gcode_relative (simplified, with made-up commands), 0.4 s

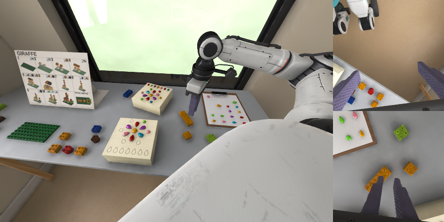R 340 -353 112, 0 1 -100, -35 94 1, 23. L 344 290 298, 0 0 -100, 0 100 0, 128. Base. Head -37 46. Camera 134 -49 467, 55 -42 -72, -61 -80 0

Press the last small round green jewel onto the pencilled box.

T1 G91 G1 X-25.2 Y-102.7 Z-31.4 A0.1 B-0.4 C-21.6 S22.9
